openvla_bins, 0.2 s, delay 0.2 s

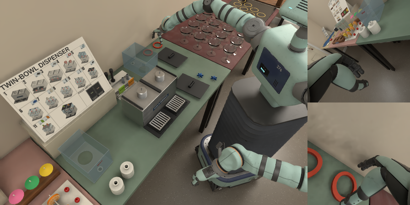R 26 -456 1586, -1 62 78, -61 -62 49, 81, tips 13 -9 103, 20 86 105, 5 88 105. L 187 315 880, -1 63 78, 94 -27 22, 15, tips 13 -25 105, 18 -53 105, 4 -53 105. Base. Camera 1807, 1 -62 -78

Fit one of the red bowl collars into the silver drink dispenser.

129 136 137 129 128 128 255 128 128 128 128 128 128 128 128 128 128 128 128 128 128 128 48 128 128 128 128 128 128 128 128 128 128 128 128
